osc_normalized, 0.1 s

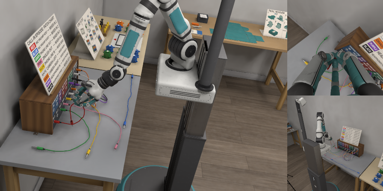R 524 265 272, 70 12 -71, -5 -97 -22, 7, tips 0 -12 147, 11 -3 147, 8 10 148, -6 9 147, -10 -4 147. Camera 221 1493 1169, 0 -84 -55, -99 -8 13

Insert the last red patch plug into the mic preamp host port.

[0.007, 0.042, 0.006, 0.006, -0.001, 0.028, 1.00, 0.000, 0.000, 0.000, 0.000, 0.000, 0.000, 0.000, 0.000, 0.000, 0.000, 0.000, 0.000, 0.000, 0.007, 0.000]
